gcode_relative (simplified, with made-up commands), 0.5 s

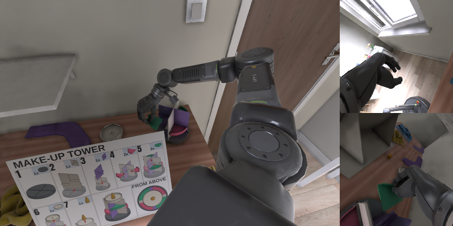R 415 -385 134, 1 1 -100, 49 87 1, 0, tips 15 40 124, 23 52 125, 6 52 126, -10 43 56, -22 42 51. L 481 393 453, -13 2 -99, 30 -95 -5, 21, tips 15 -29 125, 24 -65 125, 6 -65 125, -10 -40 66, -21 -39 59. Base. Head -52 45. Camera 44 -65 675, 43 -56 -71, -79 -61 0

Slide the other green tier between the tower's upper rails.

T1 G91 G1 X-12.8 Y-10.0 Z0.5 A0.1 B-0.1 C1.4 S0.0
T2 G91 G1 X0.1 Y-0.4 Z0.0 A0.0 B0.0 C0.0 S21.6
